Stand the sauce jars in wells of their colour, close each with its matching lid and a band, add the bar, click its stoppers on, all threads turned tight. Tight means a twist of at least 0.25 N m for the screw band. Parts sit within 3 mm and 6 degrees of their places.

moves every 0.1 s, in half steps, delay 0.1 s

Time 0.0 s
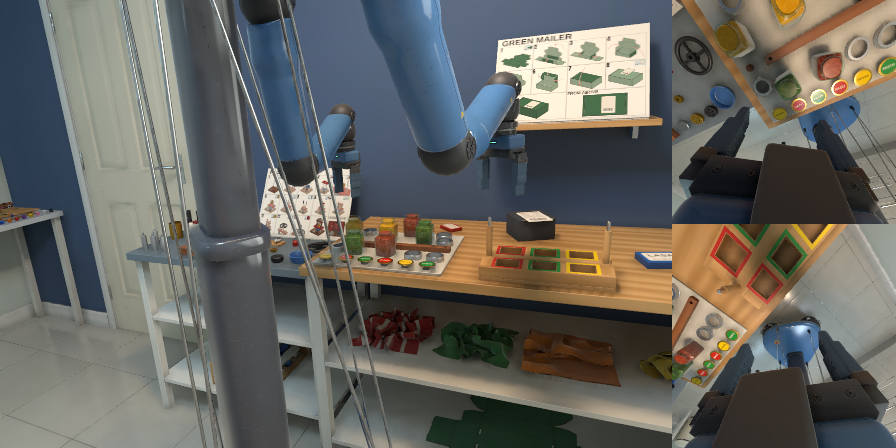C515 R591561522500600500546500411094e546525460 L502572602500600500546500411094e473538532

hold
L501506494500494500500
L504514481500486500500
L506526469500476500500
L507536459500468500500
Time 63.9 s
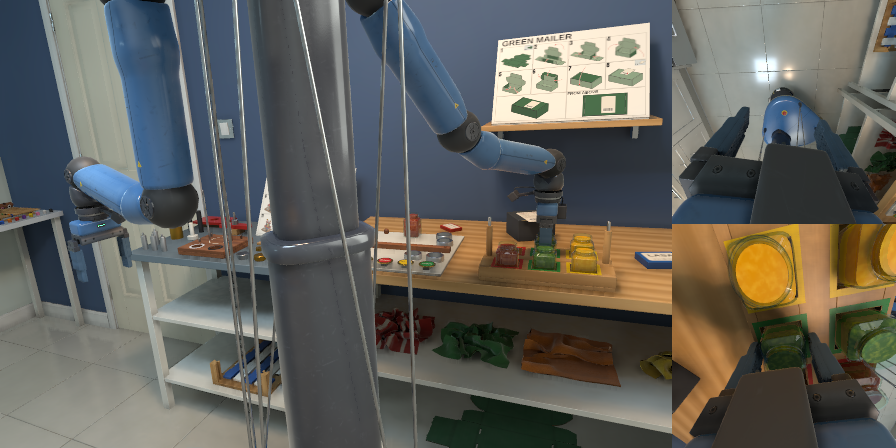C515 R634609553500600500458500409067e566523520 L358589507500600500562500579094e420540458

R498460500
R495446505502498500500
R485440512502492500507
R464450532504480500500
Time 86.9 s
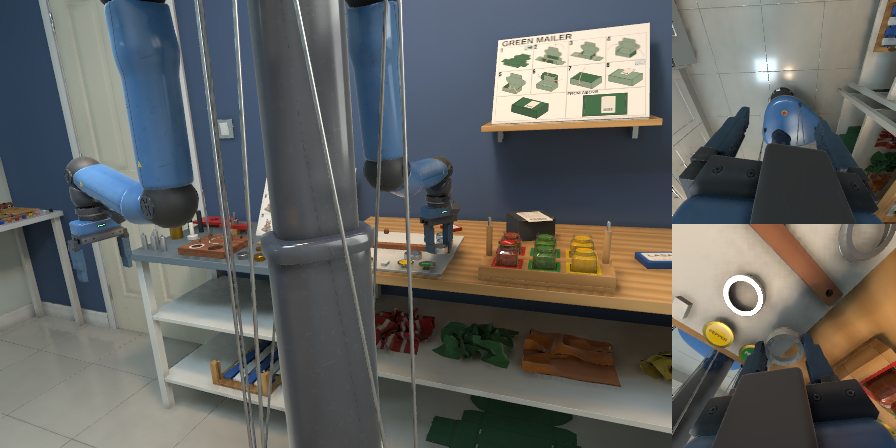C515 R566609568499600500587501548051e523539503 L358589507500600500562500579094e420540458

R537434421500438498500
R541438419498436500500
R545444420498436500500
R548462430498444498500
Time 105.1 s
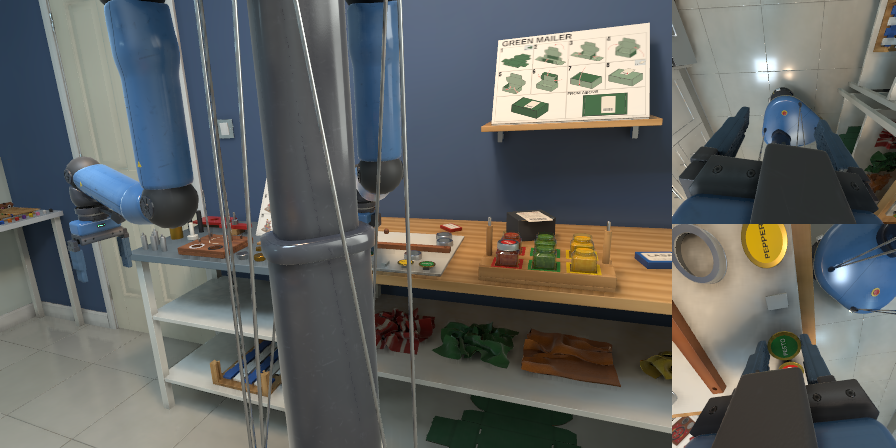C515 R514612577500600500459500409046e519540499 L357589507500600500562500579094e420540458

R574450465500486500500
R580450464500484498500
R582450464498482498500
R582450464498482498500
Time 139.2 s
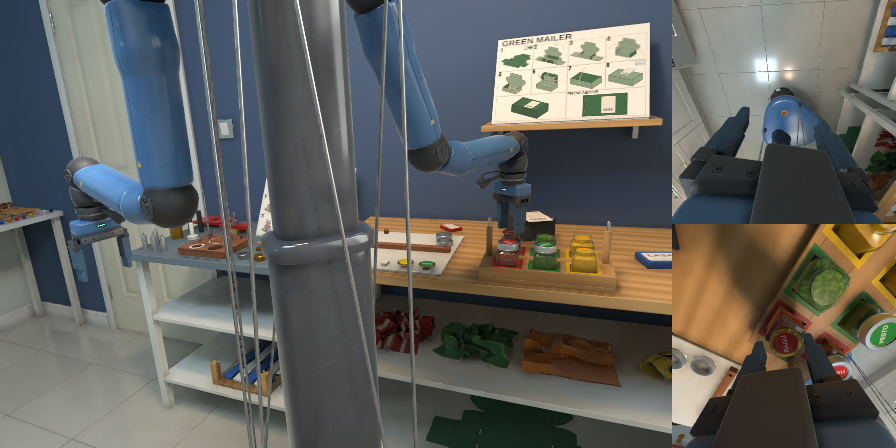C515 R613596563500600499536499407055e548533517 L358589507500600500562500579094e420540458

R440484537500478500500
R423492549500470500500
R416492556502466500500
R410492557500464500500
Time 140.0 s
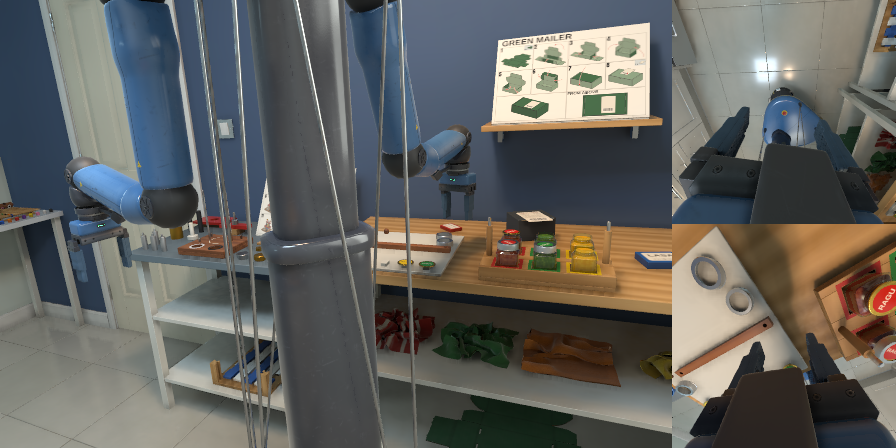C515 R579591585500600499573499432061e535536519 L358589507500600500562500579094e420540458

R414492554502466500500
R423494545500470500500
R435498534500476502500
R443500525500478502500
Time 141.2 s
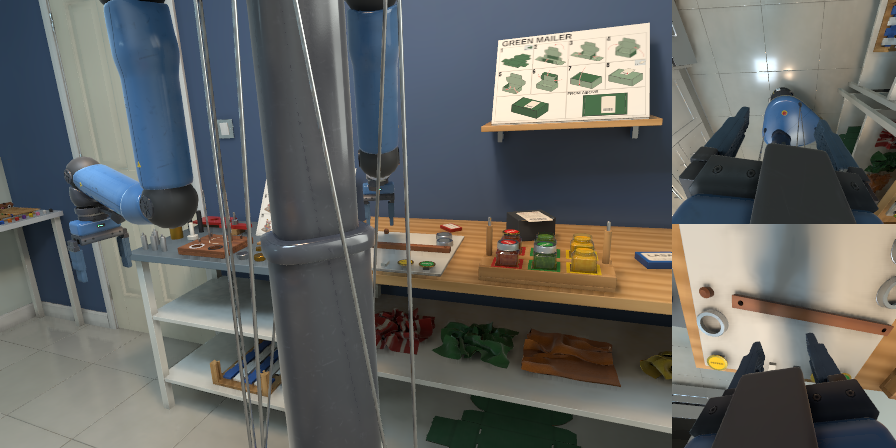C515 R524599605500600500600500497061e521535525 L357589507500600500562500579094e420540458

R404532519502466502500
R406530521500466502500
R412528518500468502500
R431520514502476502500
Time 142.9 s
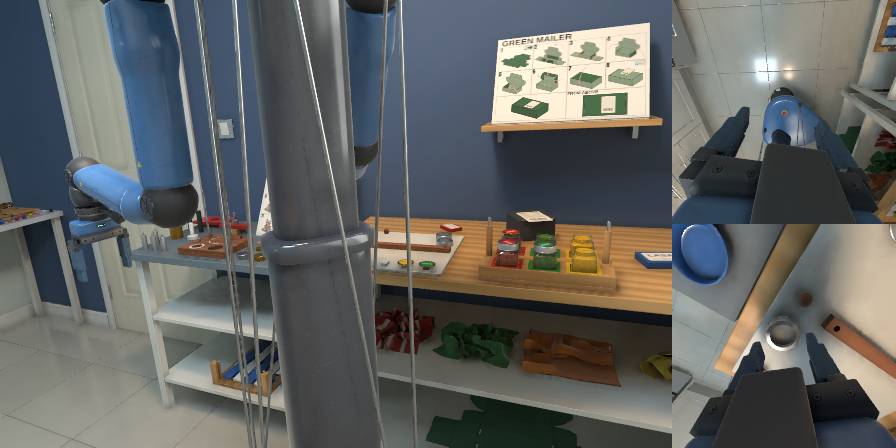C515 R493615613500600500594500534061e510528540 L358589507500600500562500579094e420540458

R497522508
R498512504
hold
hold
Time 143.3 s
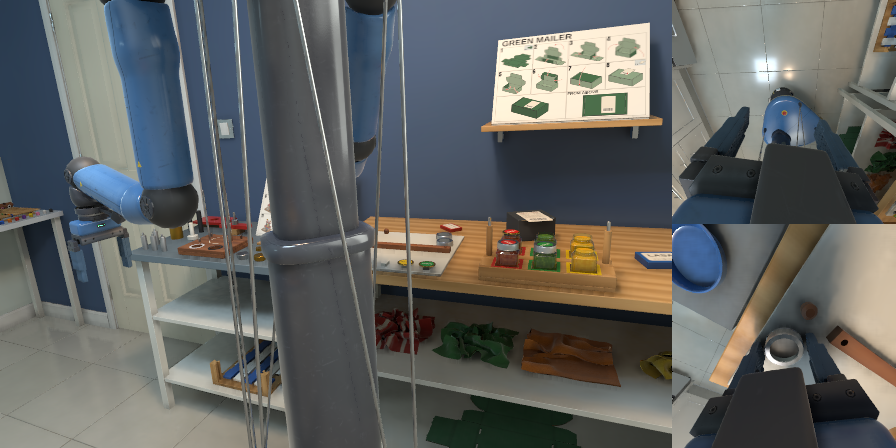C515 R493619614500600500594500534061e509526543 L357589507500600500562500579094e420540458

R500498498500498500483
hold
R500500500
hold
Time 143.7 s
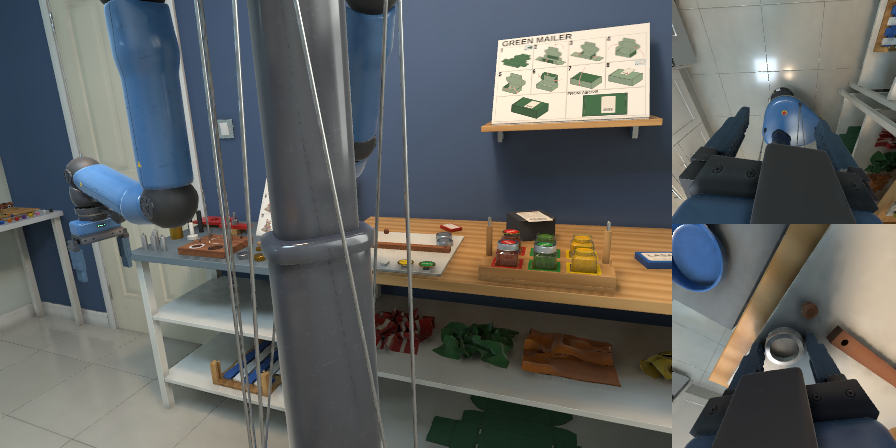C515 R493619614500600500594500534060e509526543 L358589507500600500562500579094e420540458

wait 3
R500500500500500500492
hold
hold
R506482499
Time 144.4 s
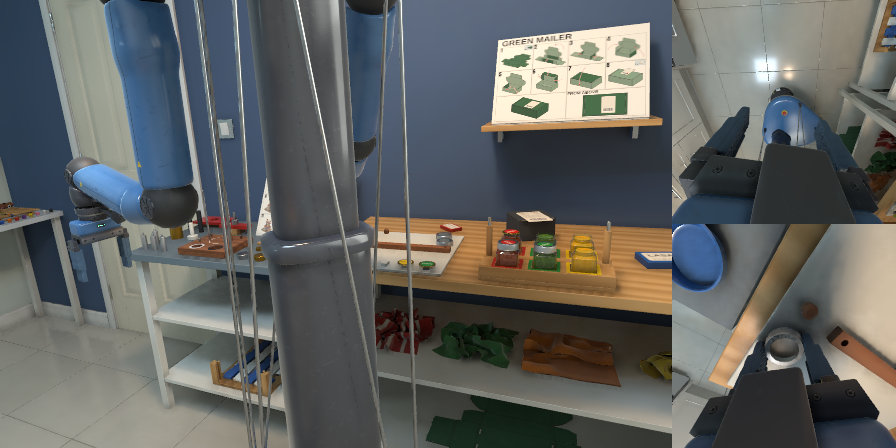C515 R493619614500600500594500534051e509526543 L358589507500600500562500579094e420540458

R516462496500496500500
R543458489500486500500
R573462483500474500500
R590462479500468500500
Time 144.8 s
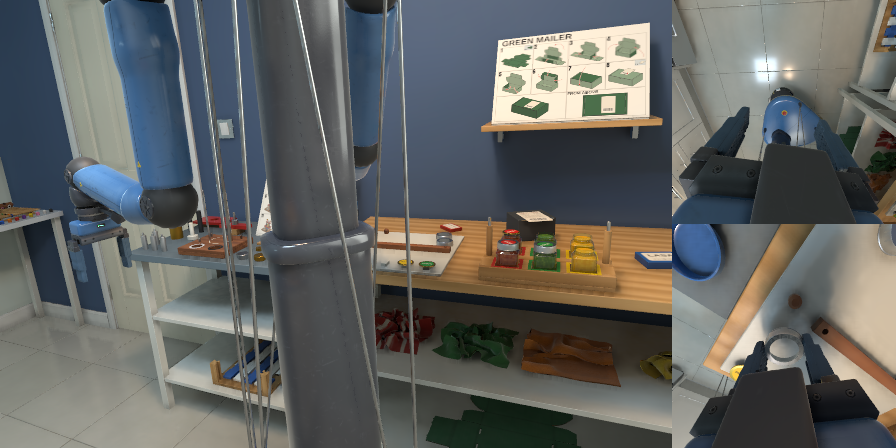C515 R502610612499600500590500544051e514531535 L357589507500600500562500579094e420540458

R596462477498468500500
R598462476498466498500
R598462478500466498500
R598462478500466498500
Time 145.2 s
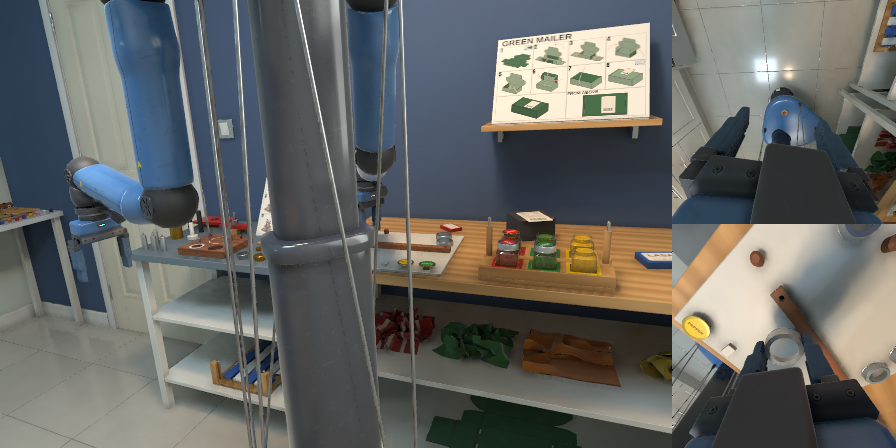C515 R521603607499600500577501563051e519534529 L358589507500600500562500579094e420540458

R598464476500466498500
R600466476500466500500
R601472472500466500500
R601476470500464498500
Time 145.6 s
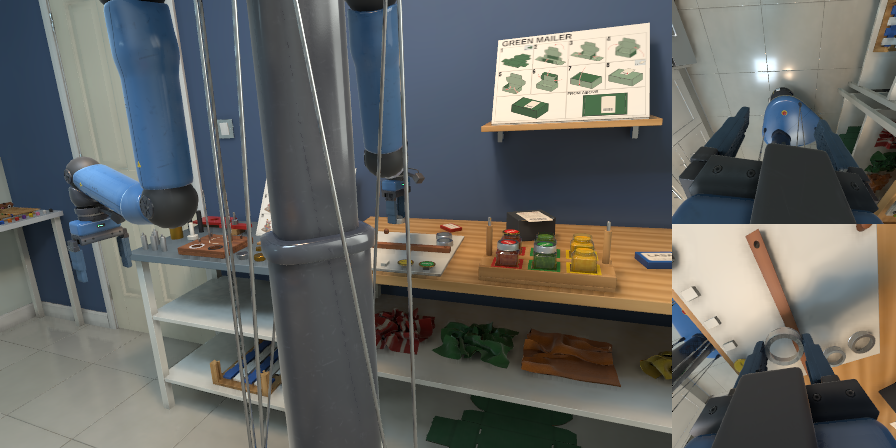C515 R543595602499600500558501581051e525535525 L357589507500600500562500579094e420540458

R599480468500464498500
R597486466500466498500
R593490465500468498500
R573494469500474500500
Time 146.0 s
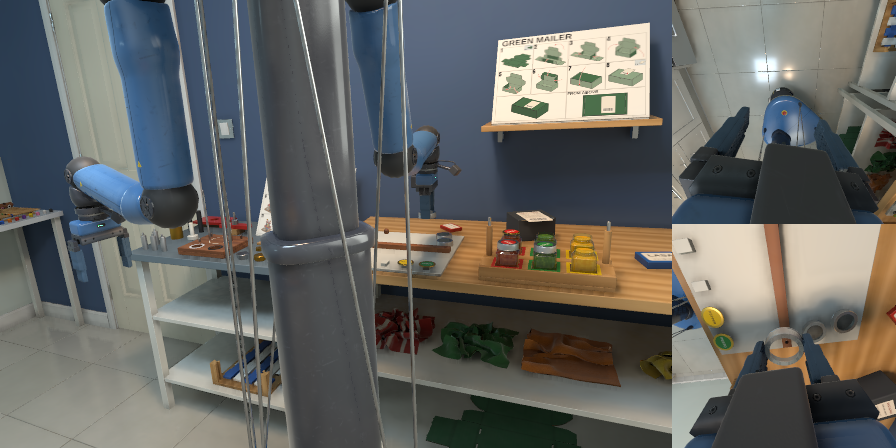C515 R565591595499600500535500594051e530535522 L358589507500600500562500579094e420540458

R557498475500480500500
R559500473500480498500
R570500466500476498500
R579502454500470500500
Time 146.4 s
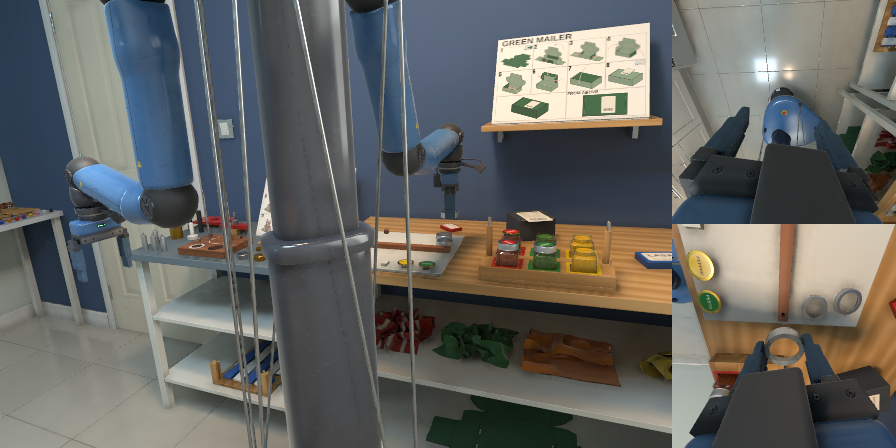C515 R582591587500600500515500599051e536535521 L357589507500600500562500579094e420540458

R586504446500466500500
R588506439500466498500
R585508436498466498500
R579510432498466500500
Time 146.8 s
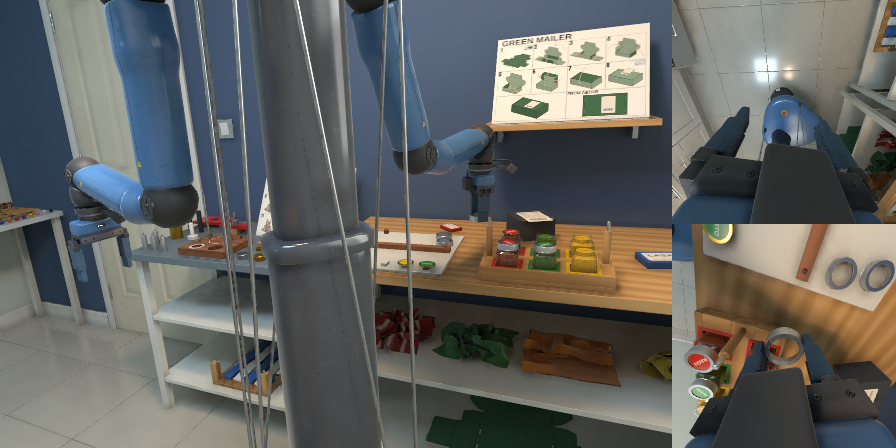C515 R601592574499600500489500599051e543534519 L358589507500600500562500579094e420540458

R569510434500468500500
R549508450500476498500
R529504470500486498500
R516502484500492500500
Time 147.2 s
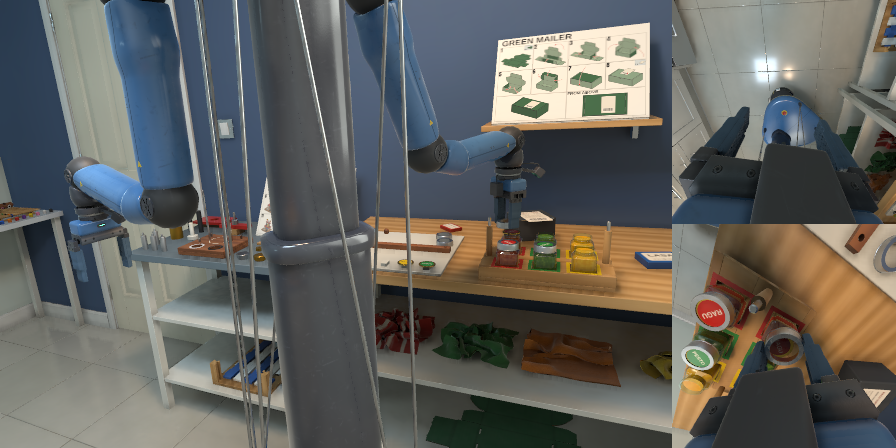C515 R612594563500600500472500596051e547533517 L358588507500600500562500579094e420540458

R509502491500496500500
R504500496
hold
hold
hold
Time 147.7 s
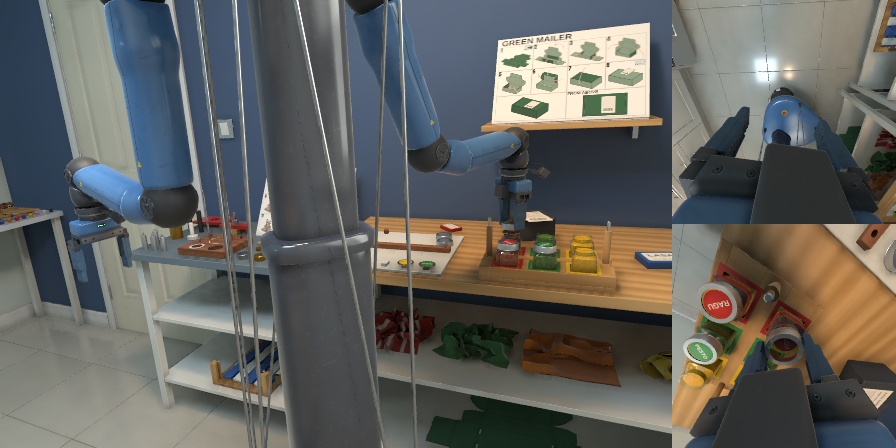C515 R614594561500600500469500595051e548533516 L358589507500600500562500579094e420540458

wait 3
R500502502
R500506502
R502508502
R502508504
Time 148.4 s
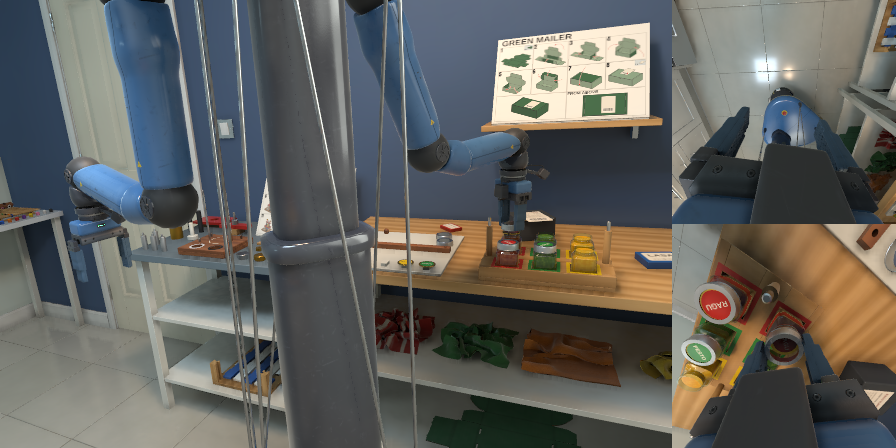C515 R614595562500600500469500595051e548533517 L358589507500600500562500579094e420540458

R502508504
R500510502
R500510500
R500510498
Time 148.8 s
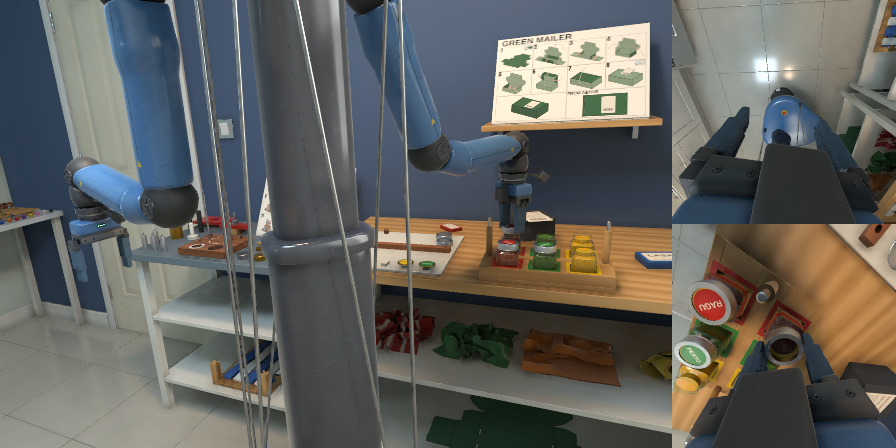C515 R614598562500600500469500595051e549532517 L358589507500600500562500579094e420540458

R500508500
R500508500
R500506500
hold
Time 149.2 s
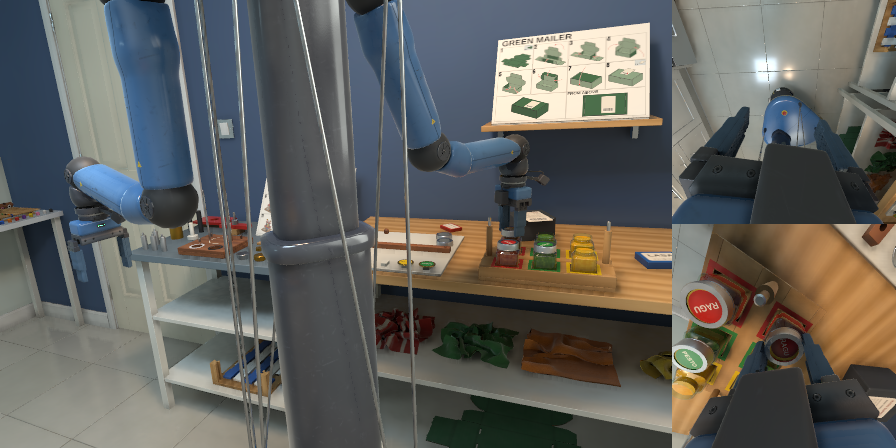C515 R614600562500600500469500595051e549532517 L358589507500600500562500579094e420540458

hold
R500502500500528500490
R500502500500558500500
R500502500500580500500
R500502498500598498500
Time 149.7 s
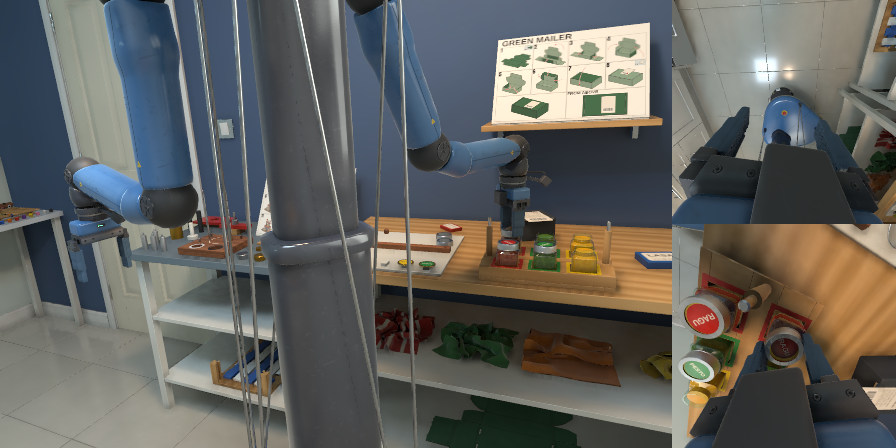C515 R614600562500600500490500600051e549532517 L357589507500600500562500579094e420540458

R500502498500604498500
R500502500500604500500
R500502500500606500500
R500502500500606500500
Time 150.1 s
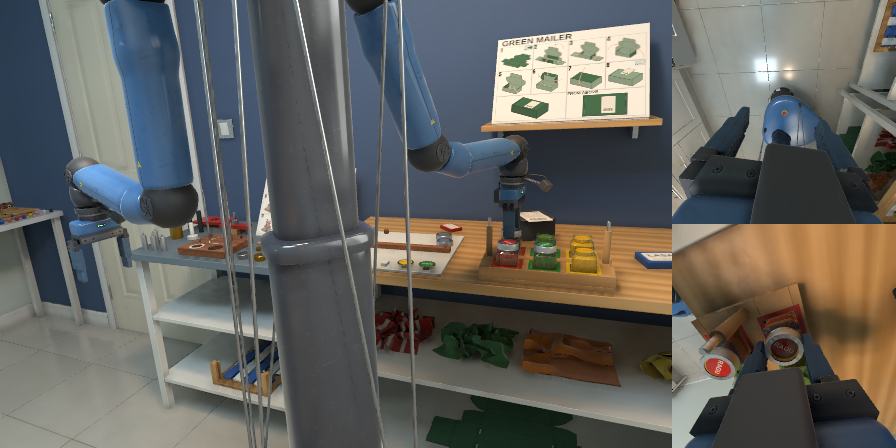C515 R614600562500600500563500578051e549532517 L357589507500600500562500579094e420540458

R500502500500606500500
R500502500500606500500
R500502500498604500500
R500502500498606500500
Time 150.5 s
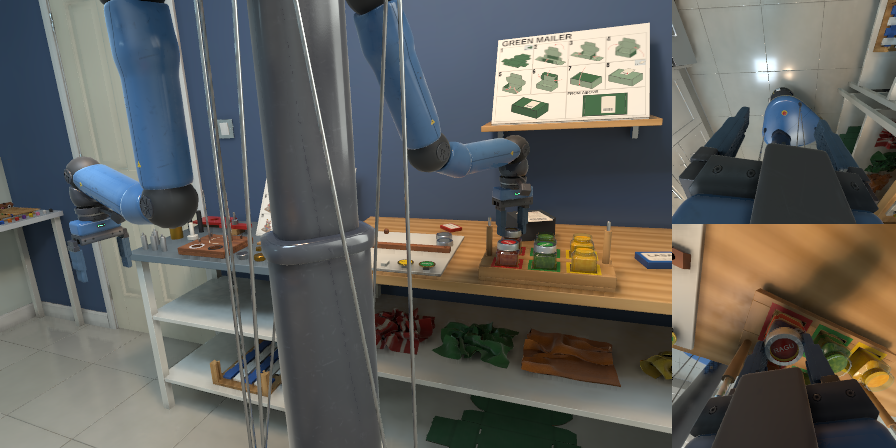C515 R614600562500600500600500498051e549532517 L357589507500600500562500579094e420540458

R500504500500606500500
R500504500500604500500
R500504500500606500500
R500504502498606500500
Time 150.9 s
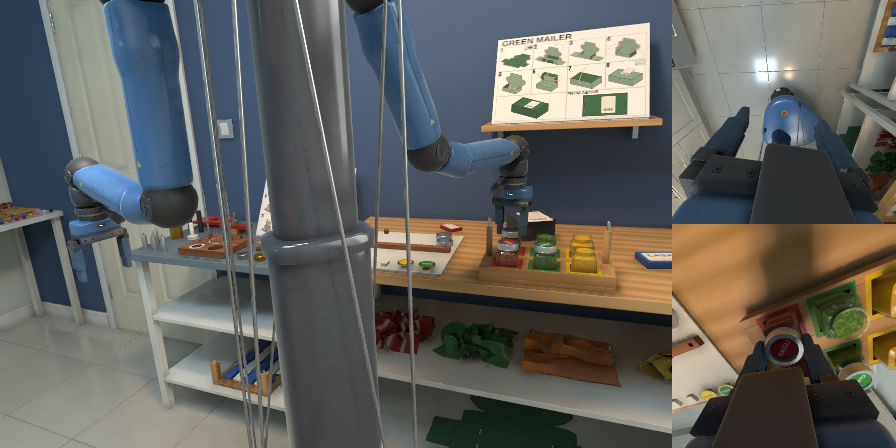C515 R614600562500600500575500433051e548532517 L357589507500600500562500579094e420540458

R500504502498606500500
R500504500500606500500
R500504500500604500500
R500504500500606500500
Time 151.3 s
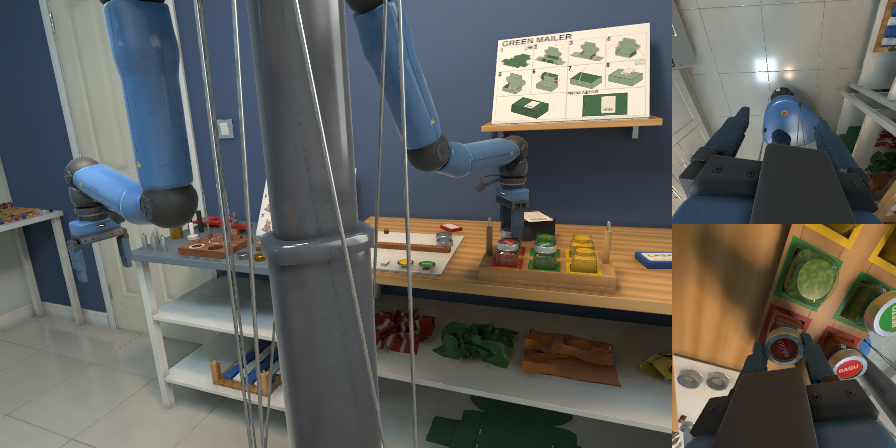C515 R614600562500600500502500400051e548532517 L357589507500600500562500579094e420540458

R500504500500606500500
R500504500500606500500
R500504500500604500500
R500504500500606500500
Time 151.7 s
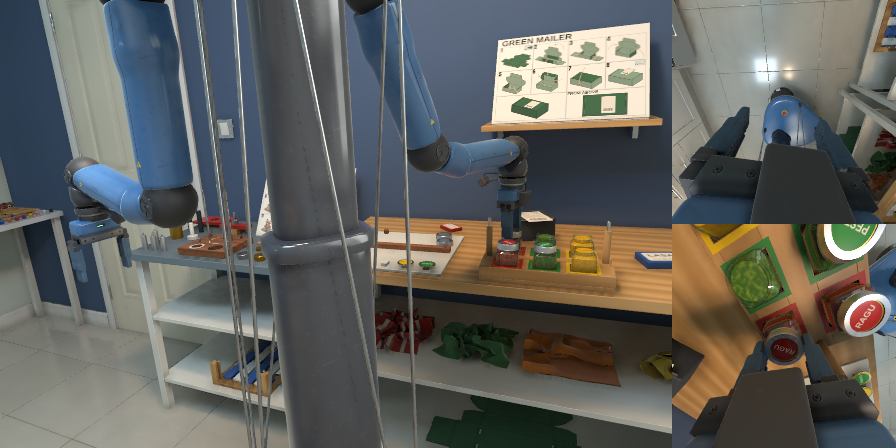C515 R614600562500600500429500430051e548532517 L357589507500600500562500579094e420540458

R500504500500606500500
R500504500500606500500
R502504500500604500500
R502504500500602500500
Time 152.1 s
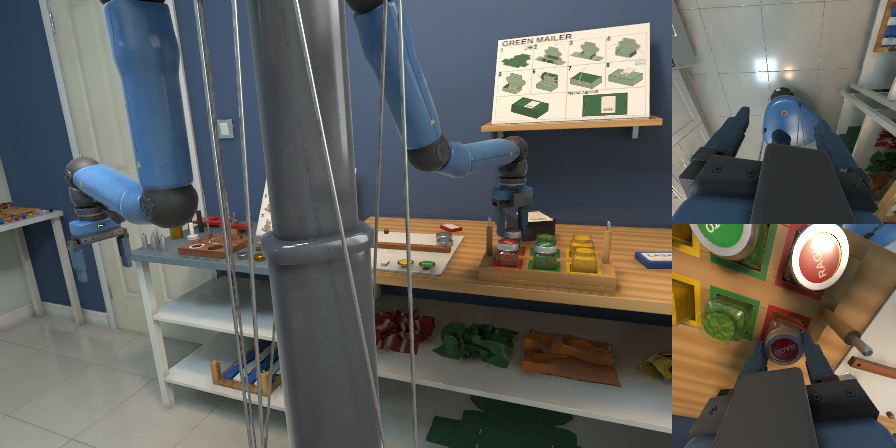C515 R614600562500600500400500503051e549532517 L357589507500600500562500579094e420540458

R500504500500588500500
R500504500500568500510
R500504500500538500509
R500504500500512500500
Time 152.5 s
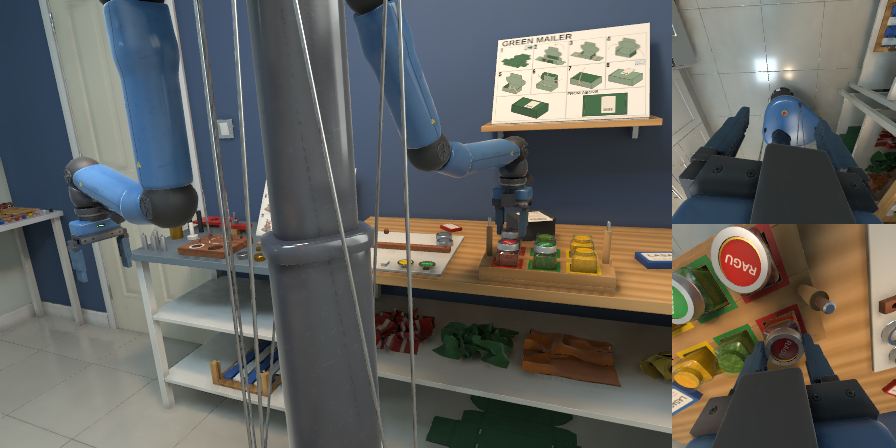C515 R614601562500600500426500567051e549532517 L357589507500600500562500579094e420540458

hold
R502500500500494500500
R500498500500466500500
R500498500500436500500
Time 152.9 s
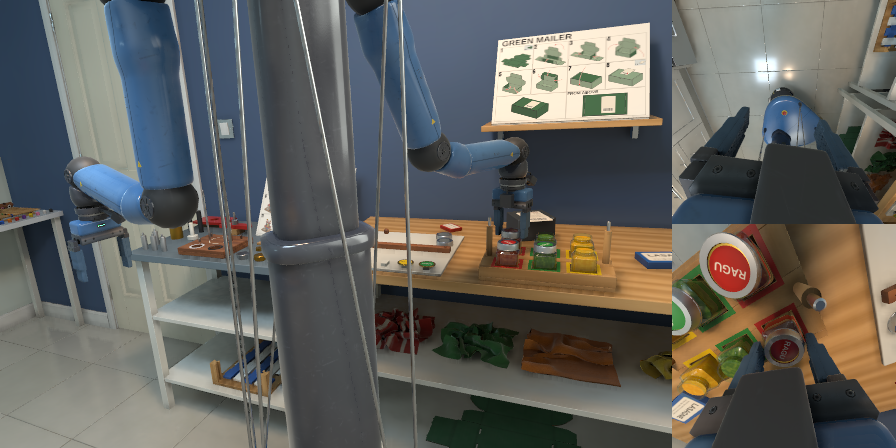C515 R614601562500600499426500567060e549532517 L358589507500600500562500579094e420540458

R500498500500418500500
R500500500500412500500
R498500500500410500500
R498500500500408500500
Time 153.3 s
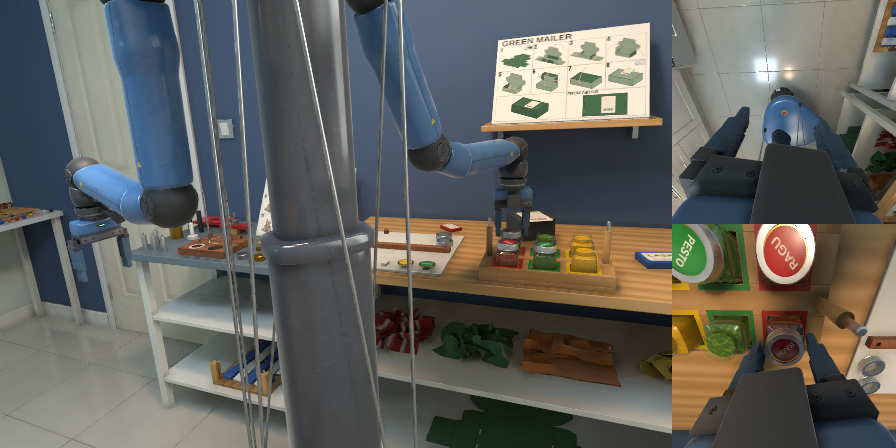C515 R614601562500600499401500516060e549532517 L357589507500600500562500579094e420540458

R500500500500406502500
R500500500500408502500
R500498500500408500500
R500498500500408500500
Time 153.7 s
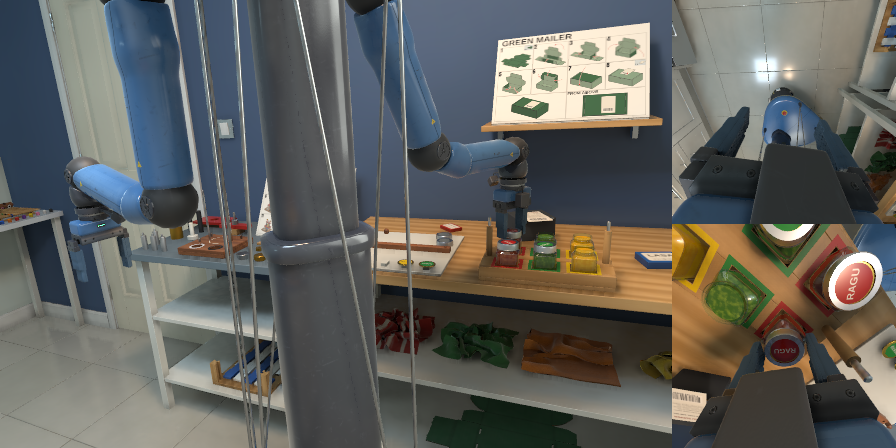C515 R614601562500600499420500440060e549532517 L358589507500600500562500579094e420540458

R500500500500408500500
R500500500500408500500
R500500498500408500500
R500500498500410502500
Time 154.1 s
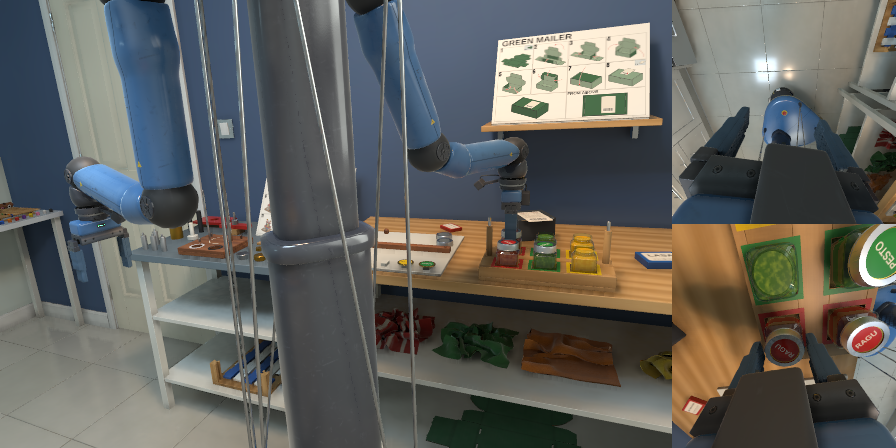C515 R614601562500600499479500402060e548532517 L358589507500600500562500579094e420540458

R500500500500414502500
R500498500500424500500
R500498500500456500500
R500500500500486500500
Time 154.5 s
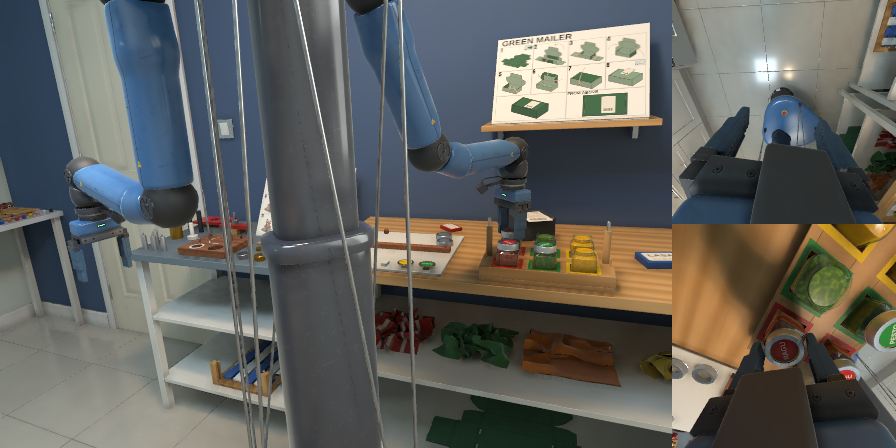C515 R614601562500600500534500406060e549532517 L358589507500600500562500579094e420540458

hold
R500500500500500500483
hold
hold
hold
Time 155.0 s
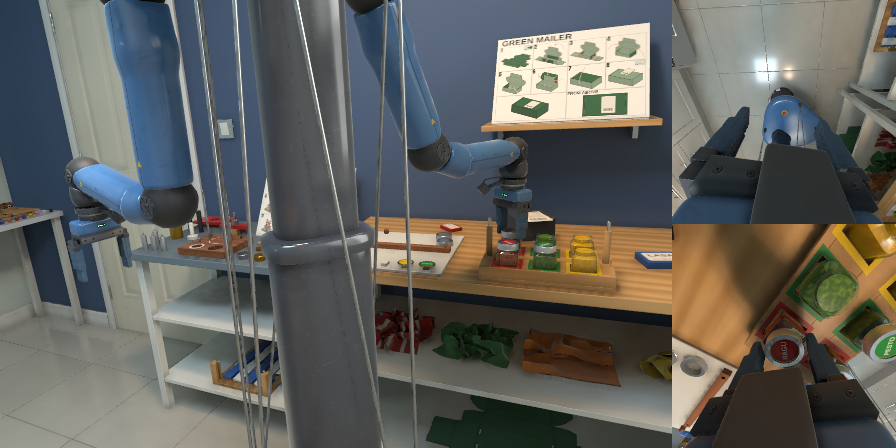C515 R614601562500600500540500408060e549532517 L358589507500600500562500579094e420540458

hold
hold
hold
hold
R500500500500528500490
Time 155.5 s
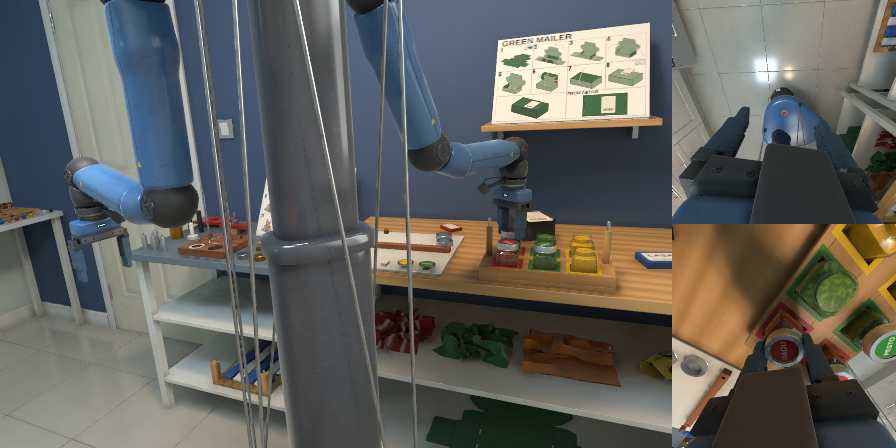C515 R614601562500600500540500408051e549532517 L358589507500600500562500579094e420540458

R500500500500558500500
R500500500500578500500
R500500500500590498500
R500500500500594498500
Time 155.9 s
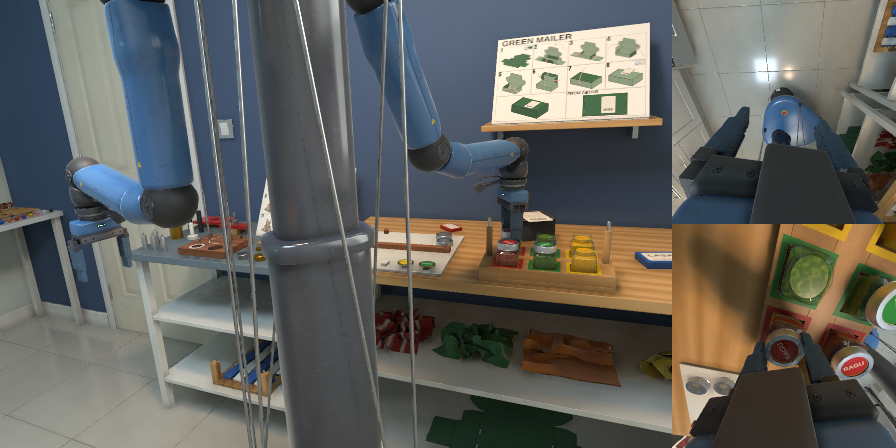C515 R614601562500600500494500400051e549532517 L358589507500600500562500579094e420540458

R500500500500594500500
R500500500500596500500
R500500500500596500500
R500500500500594500500
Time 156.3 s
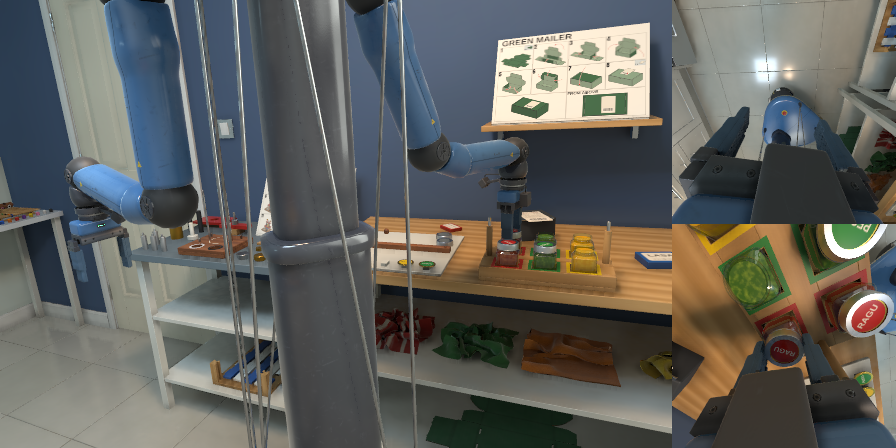C515 R614601562500600500429500430051e549532517 L358589507500600500562500579094e420540458

R500500500500592500500
R500500500498574500500
R500500500498552500500
R500500500500536500500
